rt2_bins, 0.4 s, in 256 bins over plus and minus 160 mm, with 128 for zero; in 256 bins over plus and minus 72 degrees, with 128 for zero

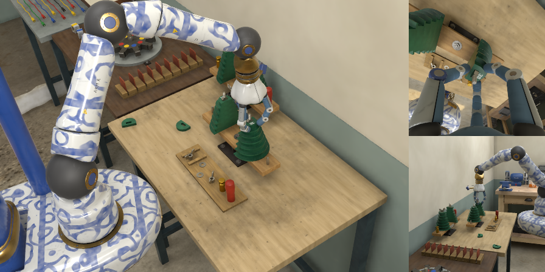R 517 170 162, 2 2 -100, 33 -94 -1, 31, tips 0 -23 147, 20 12 147, -21 12 146. Base. Camera 257 -822 1040, 10 74 -67, 97 -21 -10

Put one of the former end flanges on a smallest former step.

0 128 128 128 128 128 128 185 128 125 129 131 130 128 126 129 129 128 128 128
